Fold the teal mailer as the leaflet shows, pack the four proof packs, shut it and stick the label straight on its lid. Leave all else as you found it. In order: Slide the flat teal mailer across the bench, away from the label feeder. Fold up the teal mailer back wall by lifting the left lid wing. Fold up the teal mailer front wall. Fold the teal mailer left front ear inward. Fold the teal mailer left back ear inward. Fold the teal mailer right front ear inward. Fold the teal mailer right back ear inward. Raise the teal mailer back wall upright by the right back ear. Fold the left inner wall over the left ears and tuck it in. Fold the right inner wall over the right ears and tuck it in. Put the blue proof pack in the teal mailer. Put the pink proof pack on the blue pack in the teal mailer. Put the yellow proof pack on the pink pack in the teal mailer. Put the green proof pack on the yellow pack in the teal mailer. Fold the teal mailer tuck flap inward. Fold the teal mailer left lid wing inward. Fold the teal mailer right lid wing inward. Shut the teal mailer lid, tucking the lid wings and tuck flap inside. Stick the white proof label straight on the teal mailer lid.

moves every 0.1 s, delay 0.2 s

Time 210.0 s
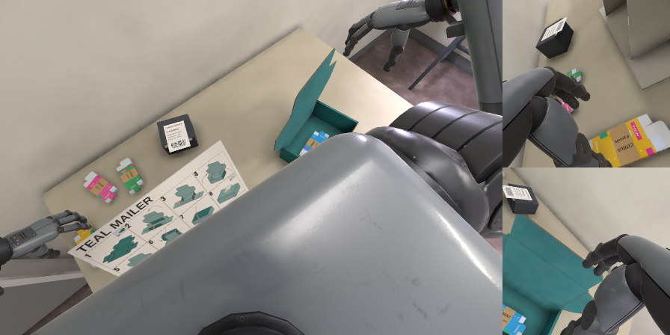C568 R574595362500600501419500558084t517496624i528596625m506598624r483597621e609585270 L370672261500600500439500421084t517503624i528403625m506403625r483403621e405592179 E466568

L500517499500500501500
L500506499
L500500500
hold
hold
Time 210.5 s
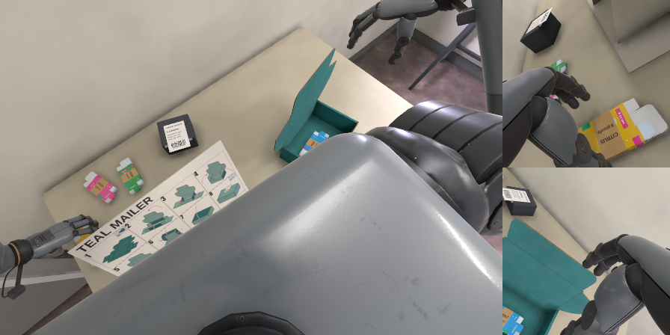C568 R575592363500600500419500558084t517496624i528596625m506598624r483597621e610584273 L370683261500600500437500423084t517503624i528403625m506403625r483403621e405597186 E466568

hold
L504500494500504500500
L508500489500507500500
L507500491500505500500
hold
hold
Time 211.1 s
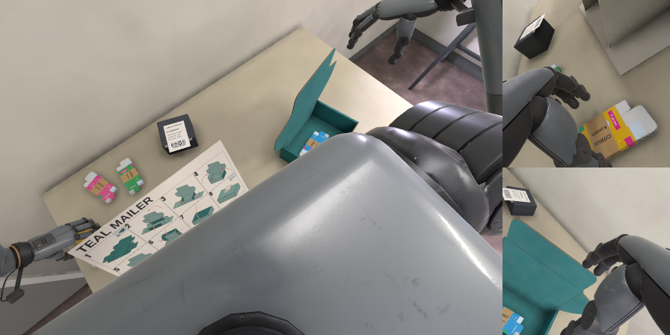C568 R575593363500600500419500558084t517496624i528596625m506598624r483597621e610584272 L372683258500600500432500427084t517503624i528403625m506403625r483403621e406597184 E466568

R500500500
hold
hold
L500501499500501500500
L501503500
